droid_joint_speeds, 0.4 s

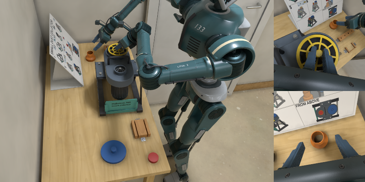R joints 76 73 -121 81 42 -8 -123, 506 -507 104, 66 0 -76, -1 -100 0, 75. L joints 76 -4 -88 98 -138 73 61, 404 -207 297, 46 -46 -75, -71 -71 0, 16. Torso joints 492. Base. Camera 598 860 1084, -20 -67 -72, -97 22 6

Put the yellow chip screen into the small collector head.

[0.00, 0.00, 0.00, 0.00, 0.00, 0.00, 0.00, 0.31, 0.01, -0.06, 0.02, -0.14, 0.14, 0.01, -0.10, 1.00, 0.000, 0.000, 0.000, 0.000]
